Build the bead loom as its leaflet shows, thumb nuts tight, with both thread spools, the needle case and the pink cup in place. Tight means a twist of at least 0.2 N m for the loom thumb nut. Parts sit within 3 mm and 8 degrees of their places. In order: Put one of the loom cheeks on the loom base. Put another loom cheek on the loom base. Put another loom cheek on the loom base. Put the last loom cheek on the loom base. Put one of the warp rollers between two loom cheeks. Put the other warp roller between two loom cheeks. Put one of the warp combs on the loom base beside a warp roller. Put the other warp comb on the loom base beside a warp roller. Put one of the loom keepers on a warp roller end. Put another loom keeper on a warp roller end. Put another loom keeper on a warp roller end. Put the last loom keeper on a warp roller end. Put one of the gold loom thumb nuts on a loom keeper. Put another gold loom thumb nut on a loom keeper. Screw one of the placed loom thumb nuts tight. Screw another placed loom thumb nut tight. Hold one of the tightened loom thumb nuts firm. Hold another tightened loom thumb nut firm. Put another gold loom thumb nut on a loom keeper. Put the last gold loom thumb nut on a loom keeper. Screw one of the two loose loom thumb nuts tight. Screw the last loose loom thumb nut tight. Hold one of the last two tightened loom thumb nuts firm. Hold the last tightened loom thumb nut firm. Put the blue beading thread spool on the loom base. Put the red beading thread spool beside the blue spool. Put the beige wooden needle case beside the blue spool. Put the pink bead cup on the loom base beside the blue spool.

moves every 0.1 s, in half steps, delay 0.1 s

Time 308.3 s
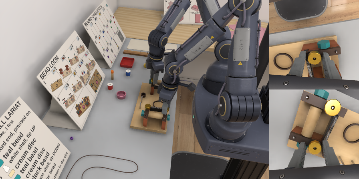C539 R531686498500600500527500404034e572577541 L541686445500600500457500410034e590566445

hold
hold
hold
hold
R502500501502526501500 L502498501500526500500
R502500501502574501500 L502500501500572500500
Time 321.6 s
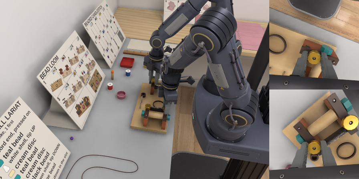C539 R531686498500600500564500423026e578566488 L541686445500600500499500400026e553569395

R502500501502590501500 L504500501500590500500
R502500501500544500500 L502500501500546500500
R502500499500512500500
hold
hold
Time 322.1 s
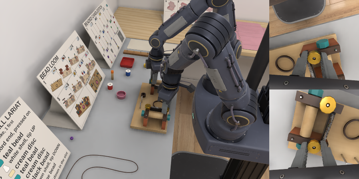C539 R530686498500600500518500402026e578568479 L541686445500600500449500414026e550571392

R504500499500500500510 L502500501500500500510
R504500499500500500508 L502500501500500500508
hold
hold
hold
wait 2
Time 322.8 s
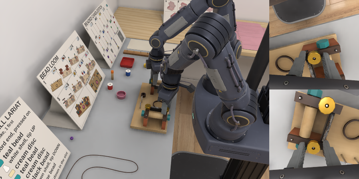C539 R531686498500600500518500402036e578568478 L541687445500600500449500414034e549571392

R502488501500476500500 L502488501500476500500
R502472501500440500500 L502472501500440500500
R502470501500416500500 L502470501500416500500
R502484501500408500479 L504484501500408500479
R499498502500428500500 L502498501500428500500
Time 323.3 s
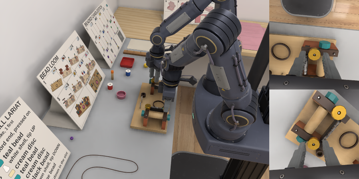C539 R531682498500600500558500418027e581565484 L541682445500600500491500400034e554568392

R499500502500462500500 L500500500500462500500
R502500501500484500500 L502500499500484500500
R502502499 L502502499
R502504499 L502504501
hold
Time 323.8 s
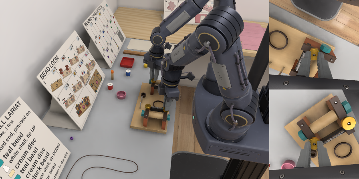C539 R531683498500600500577500437013e581564489 L541683445500600500518500402013e556567393

R502500501 L502502501
hold
R502500501
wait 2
R502502501 L502502501
R502508501 L502508501
R502514501 L502514501
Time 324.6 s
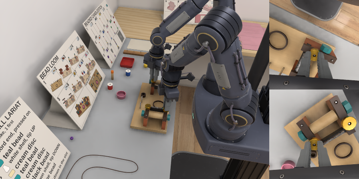C539 R531683498500600500577500436013e580565489 L541683445500600500517500402013e555567394

R502518501 L502516501
R502518501500510500500 L502518501500510500500
R502520501500522500500 L502520501500522500500
R502520499500532500500 L502520501501532498500
R502520499500534500500 L501518498501534498500
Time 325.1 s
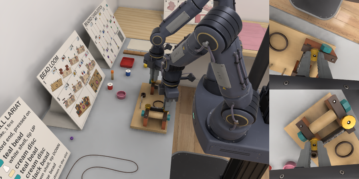C539 R531683498500600500573500431013e580565488 L541683445499600500510500401013e554568394

R502518499500536500500 L501518498500536500500
R501518498500536500500 L499518498500536500500
R501518498500536500500 L499518498500536500500
R500518500500538500500 L499518498500536500500
R500518500500536500500 L499518498500536500500
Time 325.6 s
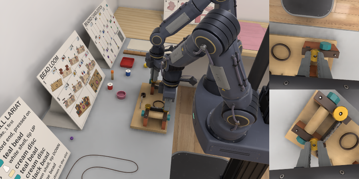C539 R531683498500600500552500415013e580566483 L542683446500600500483500401013e553569392

R500520500500536500500 L497520497500534500500
R500520500500528500500 L497520497500526500500
hold
R501520498500506500500 L497520497500506500500
hold
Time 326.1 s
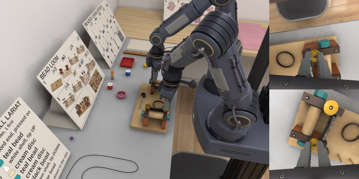C539 R531683498500600500528500404013e580567480 L542683446500600500458500409013e552570391

hold
R501508498 L497508497
R501492498 L497492497
R501484498 L497486497
R502486501 L502486501
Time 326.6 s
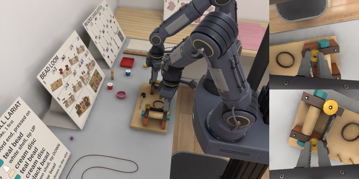C539 R531683498500600500527500404013e581567480 L541683445500600500457500410013e552570390

hold
L502498501
hold
hold
hold
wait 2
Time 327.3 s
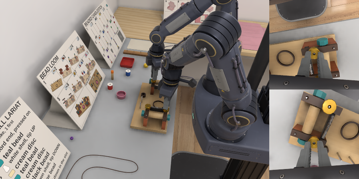C539 R531681498500600500527500404013e582566480 L541681445500600500457500410013e554569389

R495492511500490500500 L493492490500484500540
R484488527500478500530 L482482476500464500540
R465498550500456500500 L468476458500438500540
R447514570500438500500 L456474442500416500540
R434524587500424500500 L449472432500402500536
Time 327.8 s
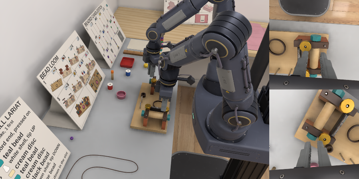C539 R525681505500600500547500412015e579566485 L536678439500600500487500401031e558567386

R428528594499416502500 L447470429499398502500
R429528596499414502500 L448470427499398502500
R430528595499416502500 L448470427500398500500
R434526587499422502500 L447472429500398500500
R443524577499432502500 L447470429498398499500
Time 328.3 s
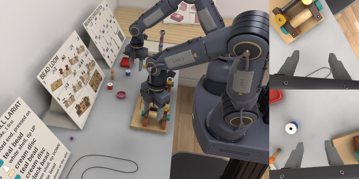C539 R506688529500600500594500466043e561574506 L522670420500600501571501430060e570564380

R462526554501452502500 L447470429498398499500
R479526529502472501500 L447470429500398500500
R490518512502486501500 L446470425500396500500
L448472427500398500500
L449472430500400500500
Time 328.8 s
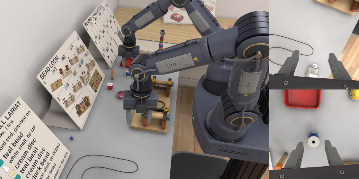C539 R498694539500600500600500497043e553583516 L508662401500600501599500515060e573564378

L449470430500400500500
L447470429500398500500
L447470431500398500500
L450472434498404499500
L455474439498412499500
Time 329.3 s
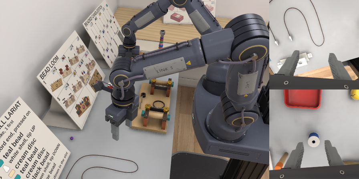C539 R499694539500600500600500497043e553583516 L494655383500600501548499588060e568566378

L469482456499434502500
L481488472499458502500
L490492483499478502500
R502500501 L497496495
hold
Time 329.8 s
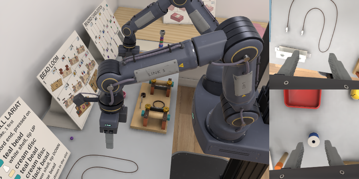C539 R499693538500600500600500497043e553583516 L488651374500600500507500600060e563568378

L503498503500500500500
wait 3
R502498501
hold
hold
R500522500
R500544500
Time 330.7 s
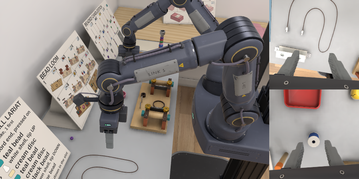C539 R499694538500600500600500497043e553583516 L488651374500600500506500600060e563568378

R500550500
R500538500
R502522499
hold
R502500501
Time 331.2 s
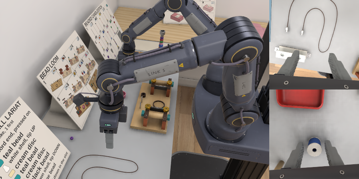C539 R498703538500600500600500497043e548588517 L488651374500600500506500600060e563568378

hold
R502500501498500501460
R502500501498500499460
R502498501500500500460
hold
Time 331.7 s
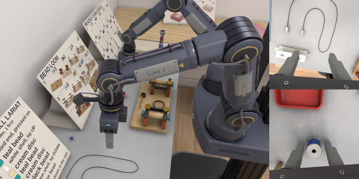C539 R498704538500600500600500497036e548588517 L488651374500600500506500600060e563568378

R502498501500500500471
hold
hold
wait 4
R506474487499498502500
R511450470499492502500
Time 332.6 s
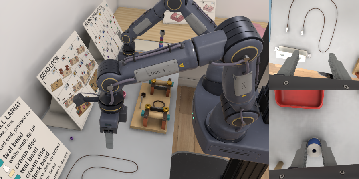C539 R498704538500600500600500497027e548588517 L488651374500600500506500600060e563568378

R520448429500482500500 L504498501
R530462392501472498500
R537470369501466498500
R538472363500464500500
R540474366500464500500
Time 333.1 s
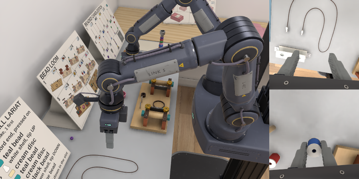C539 R504693518500600500599500515027e557578507 L488651374500600500506500600060e563568378

R539474368500464500500
R536474371500466500500
R536476373500466500500
R530488402498474499500
R520502435498482499500
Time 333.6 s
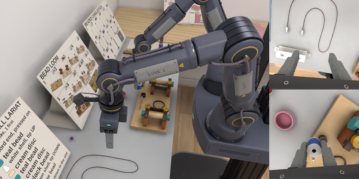C539 R513687484499600501589501545027e567571493 L488651374500600500506500600060e563568378

R511506470
hold
R502498501500500500500
hold
hold
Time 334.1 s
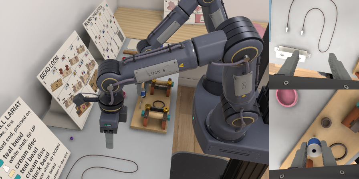C539 R516687475500600500585500552027e568571489 L488651374500600500506500600060e563568378

R503502503
R504506501
R504510501
R502510501
R501512502
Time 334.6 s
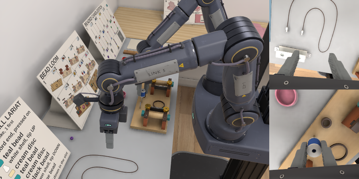C539 R516689475500600500585500552027e567572488 L488651374500600500506500600060e563568378

R503512503
R504510501
R502508501
R502506501
hold
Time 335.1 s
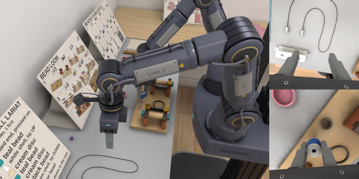C539 R516692475500600500585500552027e566573488 L488651374500600500506500600060e563568378

hold
hold
R502516501
R501534502
R501536502
R501526502500500500510
